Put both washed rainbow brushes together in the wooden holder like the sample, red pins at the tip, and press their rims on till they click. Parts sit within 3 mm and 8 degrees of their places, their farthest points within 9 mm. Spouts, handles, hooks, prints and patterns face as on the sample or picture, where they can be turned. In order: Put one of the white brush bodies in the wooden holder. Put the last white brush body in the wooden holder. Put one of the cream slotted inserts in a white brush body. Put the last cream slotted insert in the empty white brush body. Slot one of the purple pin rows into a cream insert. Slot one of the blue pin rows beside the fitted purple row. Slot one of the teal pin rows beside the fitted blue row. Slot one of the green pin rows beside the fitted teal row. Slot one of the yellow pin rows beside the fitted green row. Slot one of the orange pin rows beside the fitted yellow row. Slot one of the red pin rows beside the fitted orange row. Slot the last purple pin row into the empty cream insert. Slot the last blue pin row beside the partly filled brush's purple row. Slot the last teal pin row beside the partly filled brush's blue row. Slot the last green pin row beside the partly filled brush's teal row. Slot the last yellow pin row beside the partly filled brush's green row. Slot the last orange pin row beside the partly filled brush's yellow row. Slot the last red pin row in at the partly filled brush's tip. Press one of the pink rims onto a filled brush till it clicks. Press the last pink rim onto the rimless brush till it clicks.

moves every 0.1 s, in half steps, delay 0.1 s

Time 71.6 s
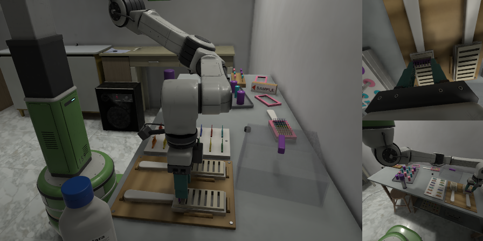C526 R495604367500600500515500599042e508540449

R499508503
R501508502
R500506500
hold
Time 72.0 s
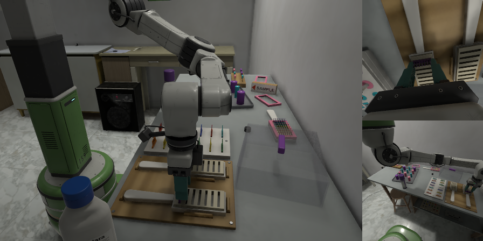C526 R495606367500600500515500599042e508541449

hold
hold
R500508500500500500512
R500516500
R500514500
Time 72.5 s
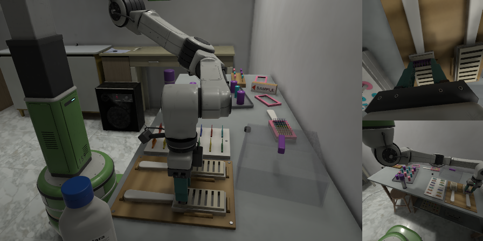C526 R495607367500600500515500599042e508542449

hold
hold
hold
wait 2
R498482501
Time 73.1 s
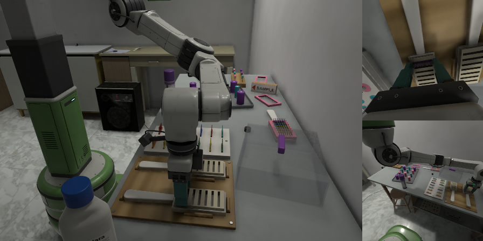C526 R495609367500600500515500599054e507542449

R500466504
R499462522
R498470546e536500540
R496484570e546508560
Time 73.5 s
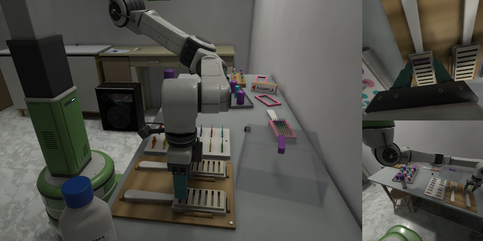C526 R495603369500600500515500599054e509541450

R494496588e549516574
R493502596
R494504598
R494504598
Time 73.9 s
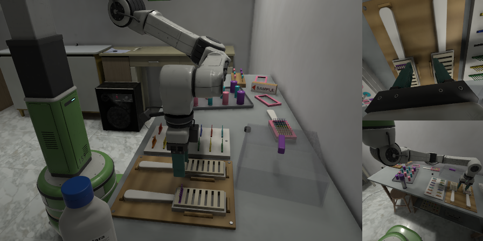C526 R494601386500600500515500599054e519544465

R494504598e528520581
R493504596e524516583
R493504596e521518584
R494504598e515518586
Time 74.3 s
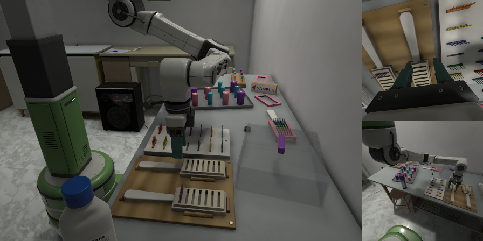C526 R492602407500600500515500599054e525549483

R493506596e510516586
R494514581e504516575
R495526562e499518560
R497536533e494518536
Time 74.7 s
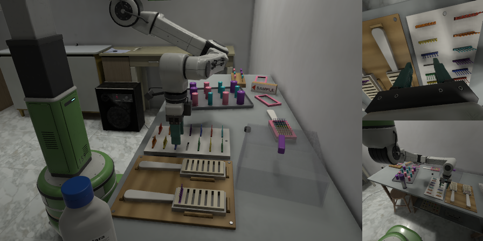C526 R491604427500600500515500599054e528553501

R500538511e493516515
R501524502
R500508500
hold
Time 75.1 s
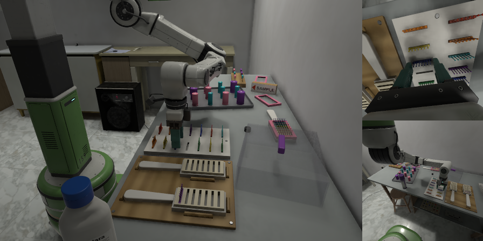C526 R491611431500600500515500599054e526556506

hold
R500500500500500500485
hold
hold
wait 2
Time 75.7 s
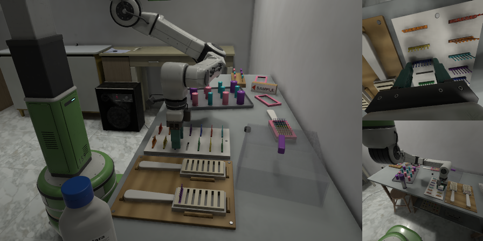C526 R491611431500600500515500599048e526556506

hold
hold
R500498500500500500496
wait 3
R500486500
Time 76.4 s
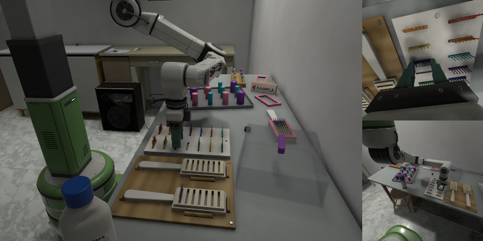C526 R491611431500600500515500599042e526556506

R500468500
R499450492
R501440478
R506454447e509470443
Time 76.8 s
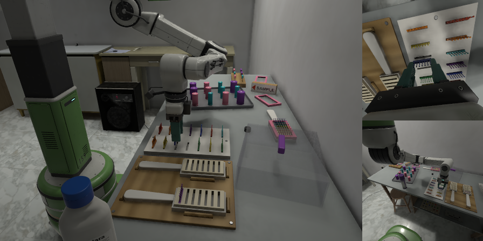C526 R491603430500600500515500599042e527554504

R511474415e500472421
R512488400e493478411
R511494398e485482414
R512498395e481480415
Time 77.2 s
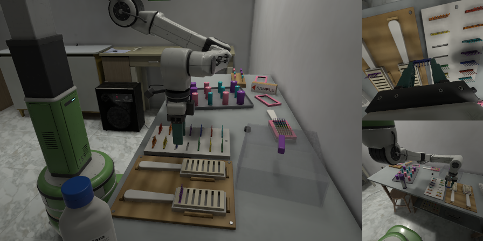C526 R493598412500600501515499599042e528548489

R512498395e477476415
R512498395e471478417
R512496395e465476417
R513498397e459474417
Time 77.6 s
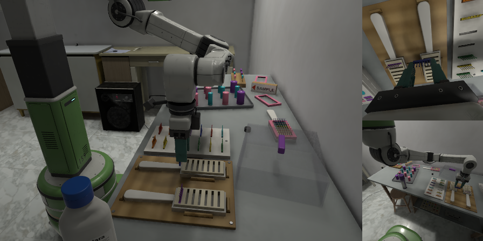C526 R496597390500600501515499599042e523543470

R512500400e453476419
R512510412e453482430
R508522431e456490446
R507532461e472500470
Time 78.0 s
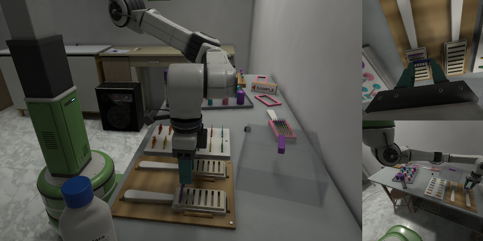C526 R498598370499600501515499599042e513538453

R504536488
R502524499
R501508502
hold
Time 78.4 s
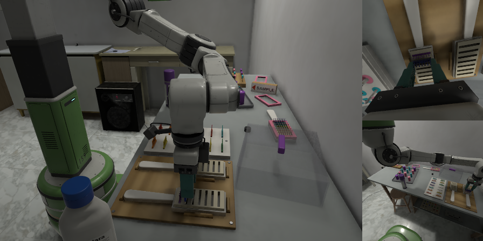C526 R498604367500600500515500599042e509539449

hold
R500502500
R502506499
R502508499
R500508500
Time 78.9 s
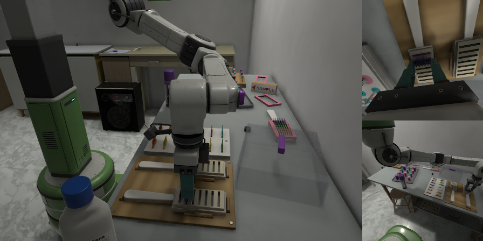C526 R498604367500600500515500599042e508540449

R498506501
hold
hold
hold
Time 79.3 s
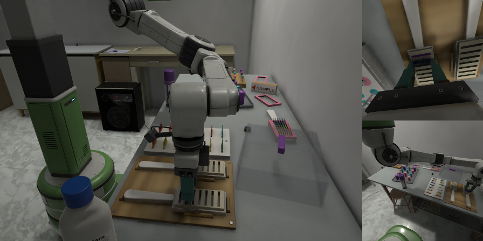C526 R498606367500600500515500599042e508540449

R500508500500500500512
R500516500
R500514500
hold
hold
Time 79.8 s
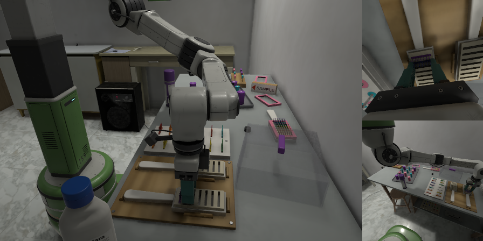C526 R498608367500600500515500599042e507542449

hold
hold
hold
hold
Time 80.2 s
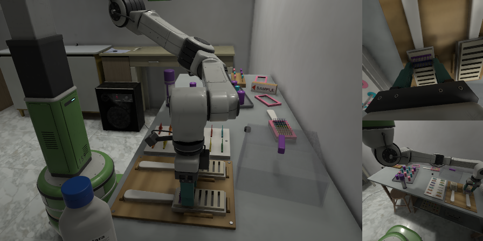C526 R498608367500600500515500599054e507542449

R500482500
R500466504
R498462524
R497472548
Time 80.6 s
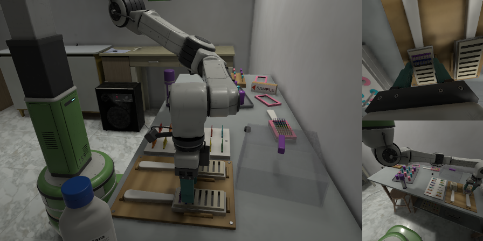C526 R498604368500600500515500599054e510540451

R498486575e548512565
R495496591e551518579
R495502600e547524585
R495504600e538526586
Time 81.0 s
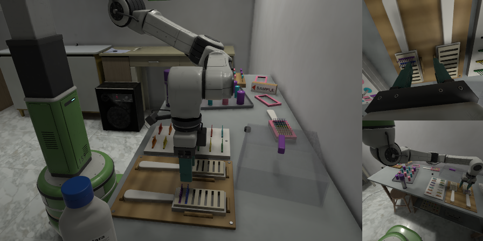C526 R498601382500600500515500599054e518542462

R495502600e532522586
R495502600e528520588
R495504602e523522590
R495504602e518518589
